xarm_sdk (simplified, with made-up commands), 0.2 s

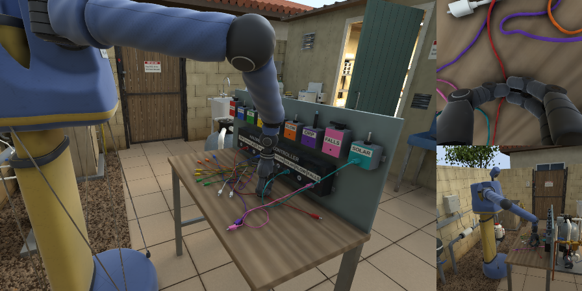R 769 -317 11, 0 0 -100, 76 64 0, 0, tips 0 -10 160, 15 5 161, -15 5 161. Base. Camera 278 -1074 550, 31 89 -33, 94 -33 2
arm.set_servo_cartesian([769.2, -317.4, 10.6, 180.0, 0.0, 130.1])
arm.set_gripper_position(0)
arm.move_thumb(0.0, -10.3, 159.7)
arm.move_index(15.2, 4.7, 161.1)
arm.move_middle(-15.2, 5.0, 160.8)
base.move(0.0, 0.0, 0.0)

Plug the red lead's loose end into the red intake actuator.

arm.set_servo_cartesian([754.4, -294.9, 35.8, 180.0, -0.1, 129.2])
arm.move_thumb(0.0, -0.3, 152.7)
arm.move_index(15.2, -4.3, 156.1)
arm.move_middle(-15.2, -4.0, 155.8)
